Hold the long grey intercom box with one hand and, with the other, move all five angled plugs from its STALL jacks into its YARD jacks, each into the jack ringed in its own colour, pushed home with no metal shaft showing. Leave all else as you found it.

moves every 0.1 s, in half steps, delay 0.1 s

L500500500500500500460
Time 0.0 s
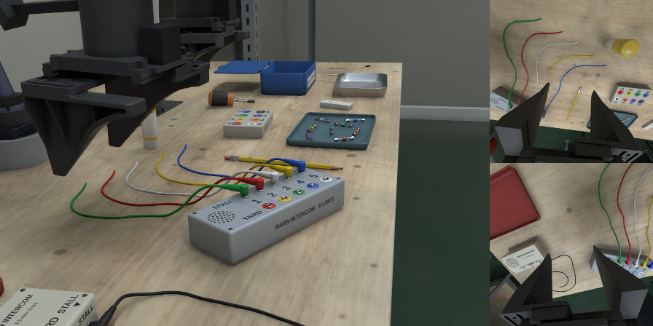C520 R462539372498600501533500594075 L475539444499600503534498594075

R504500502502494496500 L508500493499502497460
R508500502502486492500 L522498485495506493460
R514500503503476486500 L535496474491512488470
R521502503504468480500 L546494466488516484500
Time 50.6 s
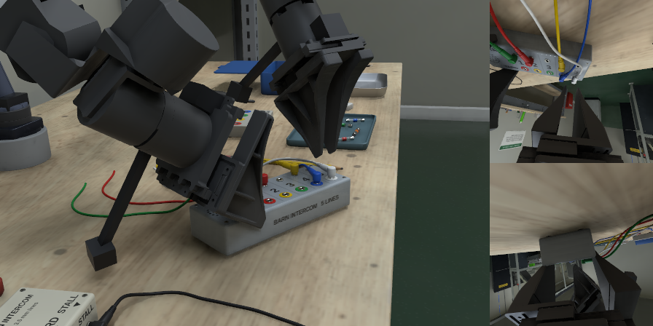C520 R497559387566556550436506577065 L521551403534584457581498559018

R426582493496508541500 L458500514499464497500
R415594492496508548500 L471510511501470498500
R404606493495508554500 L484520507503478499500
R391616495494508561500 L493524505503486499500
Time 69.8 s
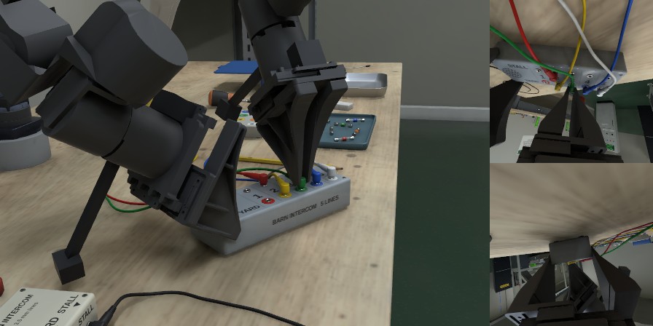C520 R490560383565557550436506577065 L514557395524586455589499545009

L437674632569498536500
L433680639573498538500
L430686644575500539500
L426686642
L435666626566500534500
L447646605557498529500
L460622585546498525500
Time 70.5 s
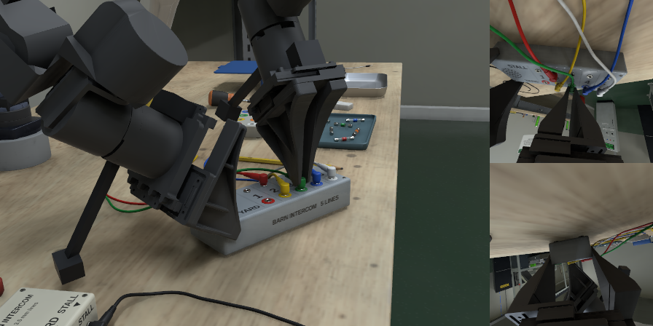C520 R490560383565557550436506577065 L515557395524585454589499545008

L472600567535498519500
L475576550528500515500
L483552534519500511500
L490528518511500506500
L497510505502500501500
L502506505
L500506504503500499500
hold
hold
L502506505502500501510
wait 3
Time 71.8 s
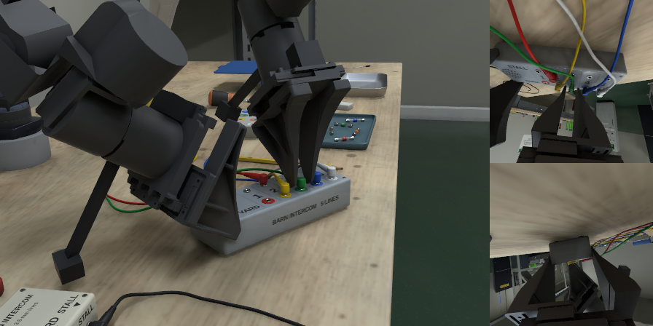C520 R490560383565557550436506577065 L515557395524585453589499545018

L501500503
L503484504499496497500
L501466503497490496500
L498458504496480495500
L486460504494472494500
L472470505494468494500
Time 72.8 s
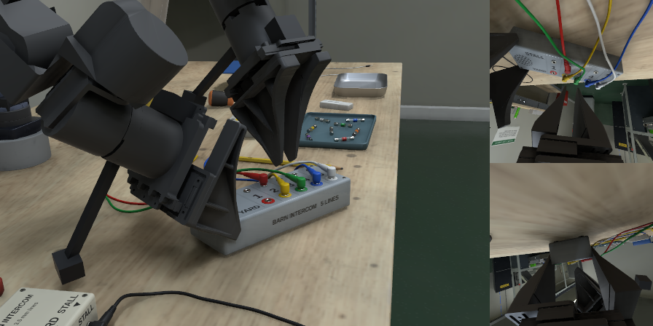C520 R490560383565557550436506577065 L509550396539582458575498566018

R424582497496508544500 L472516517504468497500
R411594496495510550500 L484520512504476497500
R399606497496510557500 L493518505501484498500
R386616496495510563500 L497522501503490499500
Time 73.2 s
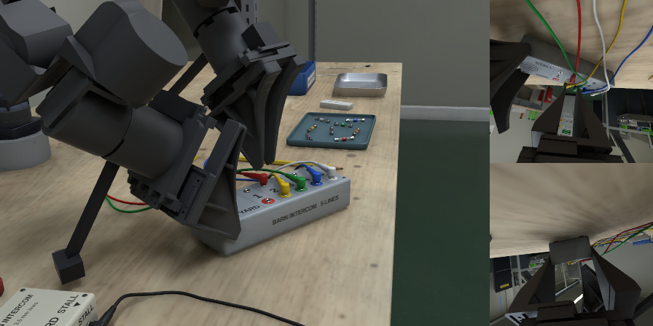C520 R490561383565557550436506577065 L505552398548582468561496579018

R374624497494510570500 L497528501
R360634498493512576500 L497530501
R346642497491512582500 L497524501
R344644496 L498514499
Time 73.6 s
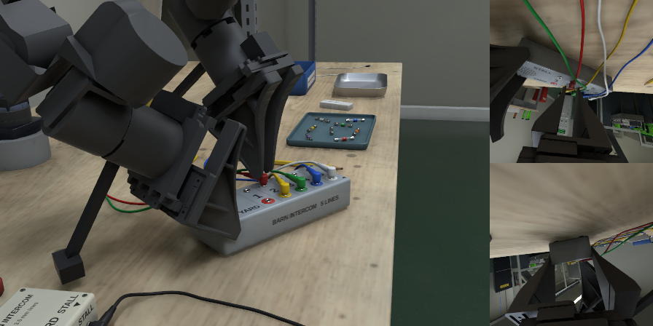C520 R490561383565558550436505577065 L505555399549582470558495581018

R344644496491512582500
hold
R344642496
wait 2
L498508499502500501481
hold
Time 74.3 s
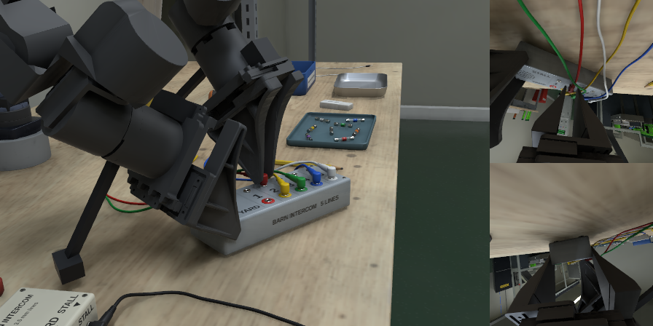C520 R490561383564558550436505577065 L505556399549582470558495582017

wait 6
L506484489493500496500
L513462480486498492500
L516440468479498488500
L521416457472498485500
L531392448465498481500
L535366437456496476500
L539344430449496472500
L547328428444494469500
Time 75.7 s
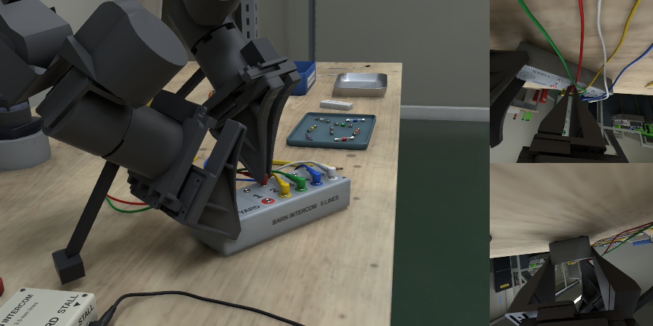C520 R490561383564558550436505577065 L505555398550581470557495582008

L547324423442494468500
hold
L520430463475498488500
L498528504505500503500
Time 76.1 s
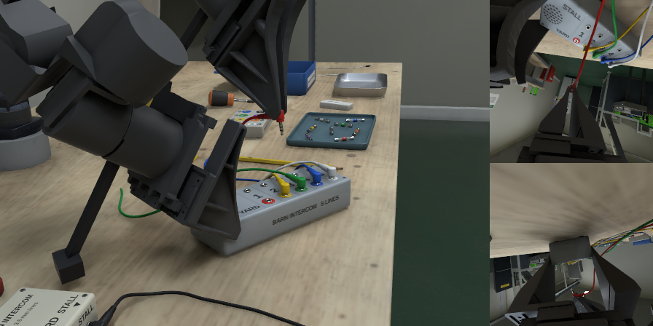C520 R490561383564558550436505577065 L510534389559565453556508582008

L493556517515500506500
hold
hold
L503510504504500502500
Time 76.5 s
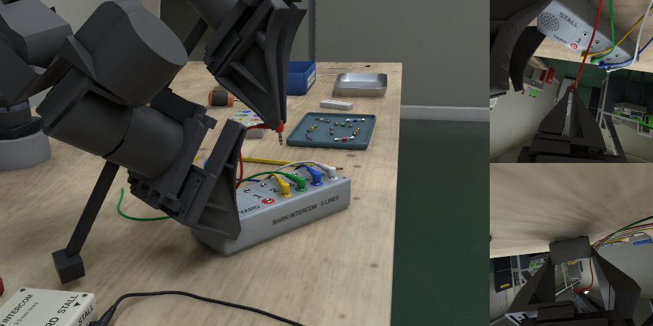C520 R490561383564558550436505577065 L509539391558569456556505582008

hold
hold
L500506500
hold
R353636497492512578500 L506516501504502502500
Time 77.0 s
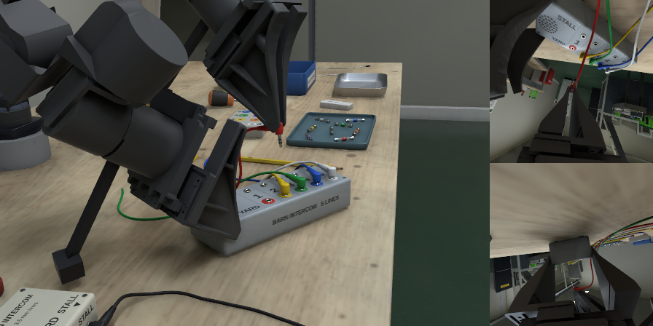C520 R490561383564558550436505577065 L509540391557570457557504582008

R370624495494510570500 L507536499511512506500
R389610494494510561500 L503546495516522509500
R407596495494510552500 L495542493517526507500
R423582494496508544500 L487528491515528506500
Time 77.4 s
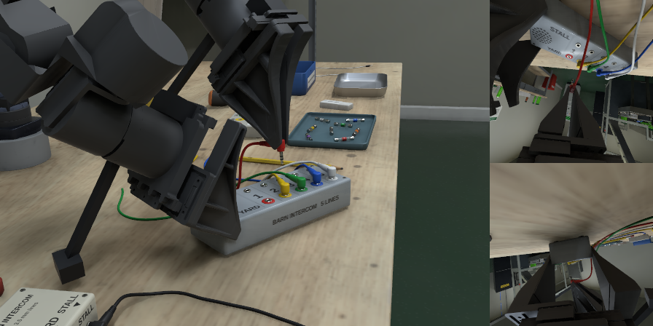C520 R490561383565557550436505577065 L510545390552574457563501578008

R439568494497508535500 L485516490515530506500
R447560493497506530500 L487512491514530508500
R448558494498506529500 L489518494514526508500
L491522495512522507500
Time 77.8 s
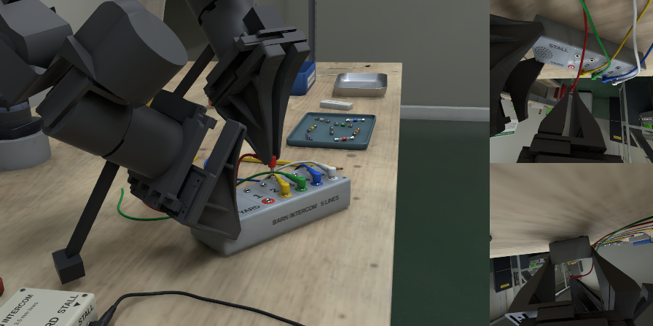C520 R490560383566557550436506577065 L507548389541579456575498566008

L498520495
L503514495502506501500
hold
hold
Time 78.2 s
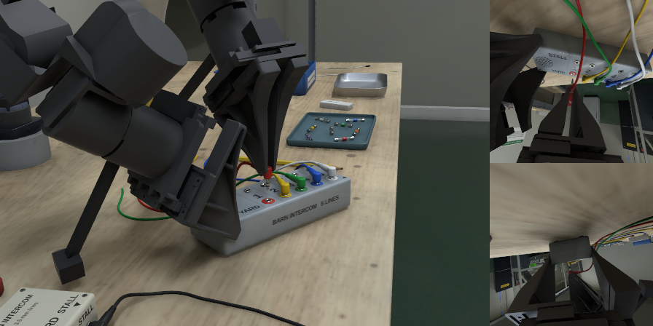C520 R490560383566557550436506577065 L506550388537582456580496560008

hold
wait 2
L501516503504500502500
L500526504
L501530503505500503500
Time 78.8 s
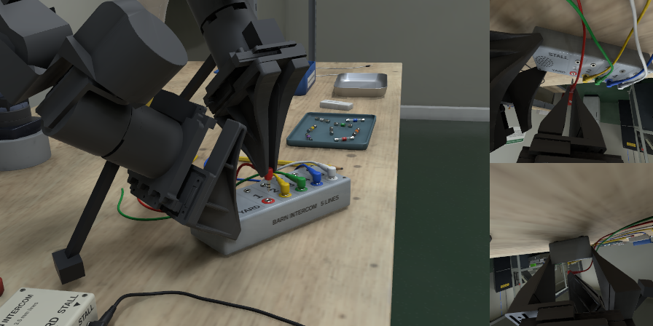C520 R490560383566557550436506577065 L506551388537582456580496560008

L501532503
L499536511509500505500
L494544519512500507500
L493550526516500509500
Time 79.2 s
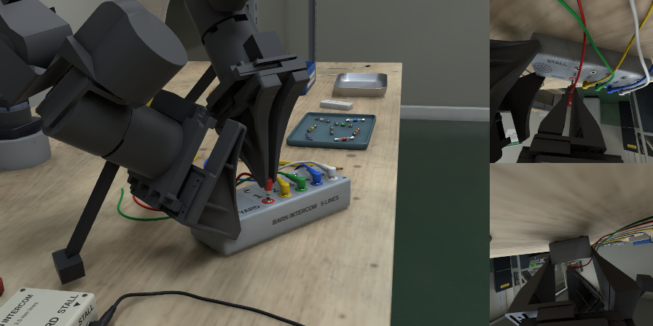C520 R490560383566557550436506577065 L506553388536583456580496560008

L487554527518500510500
L486556529
L488554530518500508500
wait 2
L478588547531500515507
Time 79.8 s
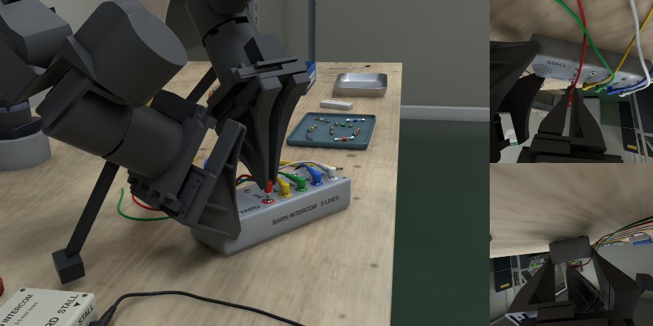C520 R490560383566557550436506577065 L506554388536583457580496559008

L466620566542502519500
L464638583549502523500
L458646598554502525500
L448658606560502528500
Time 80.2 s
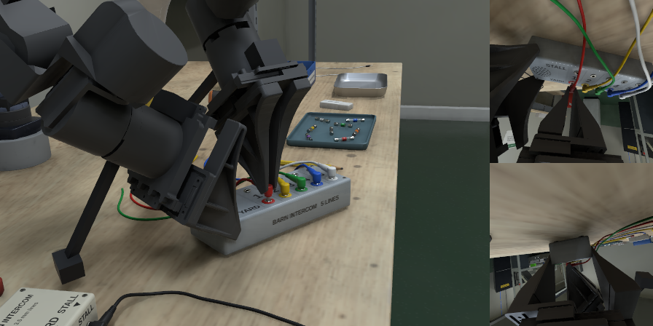C520 R490560383566557550436506577065 L505555388535583458581496559008

L444666613563502530500
L446674623568502530500
L440674629569502531500
L441680636573502533500
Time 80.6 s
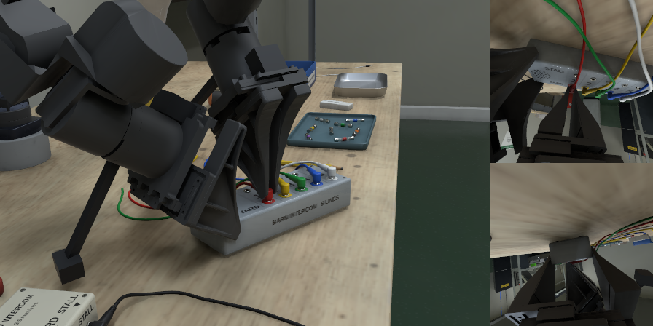C520 R490560383566557550436506577065 L505557388535584458581496559008

L435688642576502537500
L431694649580502537500
hold
L443672633570500534500
L454650612560500528500
L461626588548502524500
L471602566538502519500
L478578552529502514500
L485554535520502509500
L491530520509502505500
L501508507502500501500
L498504504502500501500
L500504504
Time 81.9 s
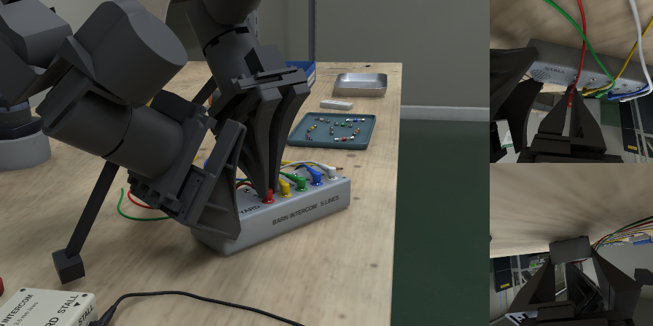C520 R490560383566557550437506577065 L506556388536583456580497559008

L502504505502500501500
hold
hold
L500504504502502501510
L500504504
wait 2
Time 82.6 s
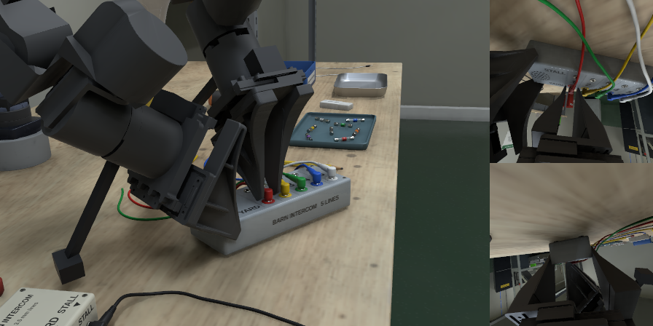C520 R490560383566557550436506577065 L506557388535583457581497559018

R452554496499506527500 L501498503
R473532499499502515500 L501488503500498500500
R494508503499500502510 L503472504
R497504501500500500500 L506446510
L501422514
R495508502 L501416530
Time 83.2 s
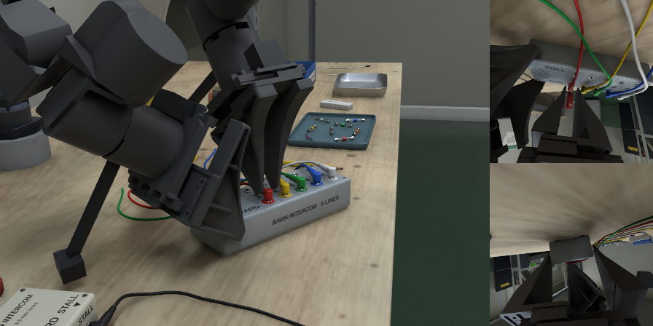C520 R491560383566556550436507577075 L506554389535583458580496560018

R494506503 L500420546
R492492498499500502500 L500428557
R489476491500500500500 L498440563497500501540
R479452484 L497458564499500502540
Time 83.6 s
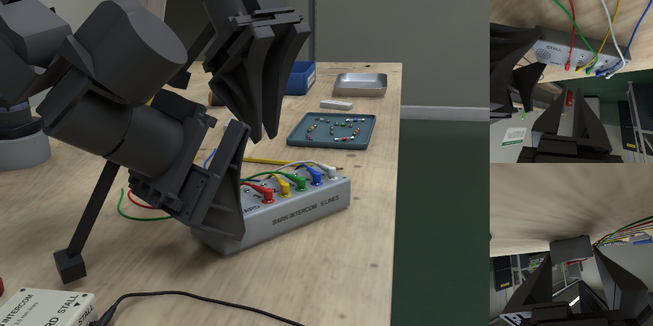C520 R491560383566556550436507577075 L506541395536582456580497560018

R473432474 L497470560502500501540
R465416469499500497500 L496480548502500501532
R457412470 L495486534
R458420472 L497492521
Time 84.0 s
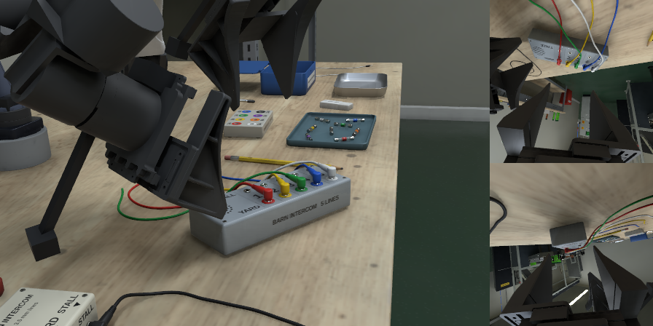C520 R486551379566556550436507577075 L506535404536583456580497560075

R464436478 L499494511
R476458485
R488476493
hold
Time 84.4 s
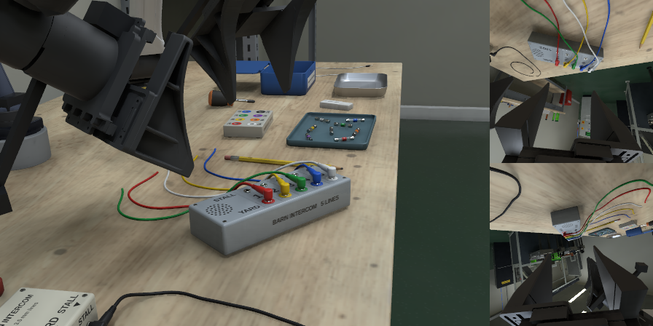C520 R480540375566556550436507577075 L505535406535583457580497560075

hold
hold
hold
hold
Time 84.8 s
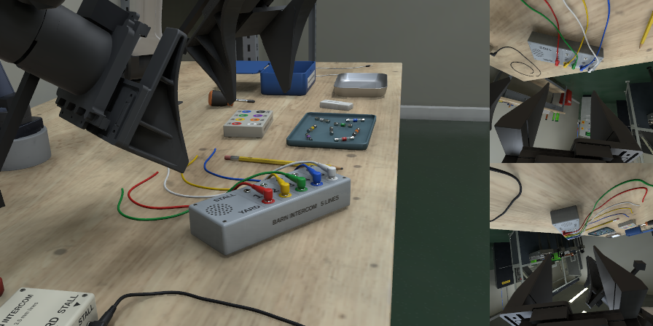C520 R479539375566556550436507577075 L505535406535583457580497560075

hold
hold
hold
hold
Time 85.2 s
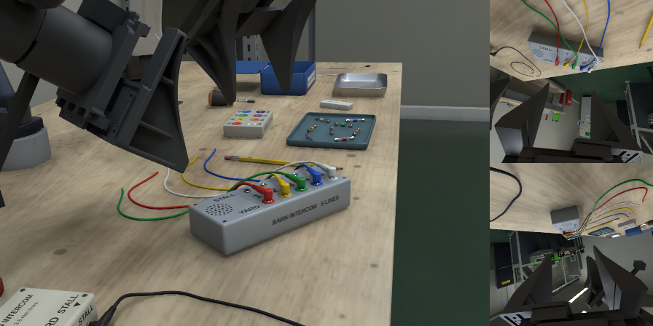C520 R479539375566556550436507577075 L505535406535583457580497560075

done
